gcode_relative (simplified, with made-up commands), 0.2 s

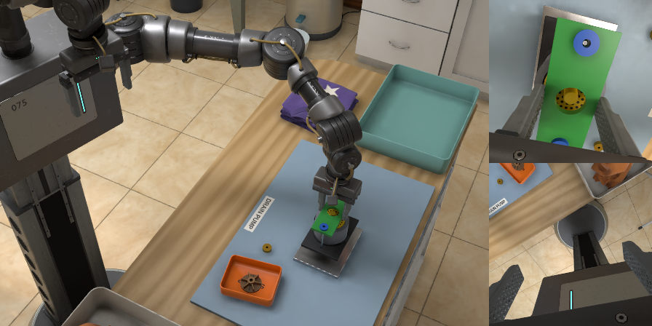R 315 38 1473, 0 0 -100, 0 -100 0, 110. L 591 472 1007, 0 0 -100, -95 -31 0, 55. Base. Camera 1213 -418 2281, -51 47 -72, 69 73 -1

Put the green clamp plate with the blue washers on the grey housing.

T2 G91 G1 X-0.1 Y0.5 Z-4.5 A0.0 B0.0 C0.0 S45.0
